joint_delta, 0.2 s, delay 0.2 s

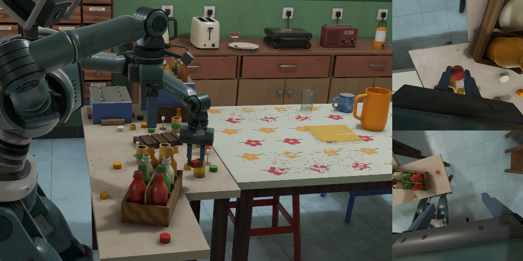R joints 10 118 16 114 -53 100 -151, 306 -371 428, 0 0 -100, 0 -100 0, 110. L joints 80 23 -97 75 -96 77 -56, 528 110 87, -1 0 -100, -95 32 1, 29. Torso joints 405. Base. Camera 157 -1558 838, 20 91 -35, 98 -20 5

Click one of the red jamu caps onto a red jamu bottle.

R500501501498502502499500 L589508520608556574589471 T498 B500500500
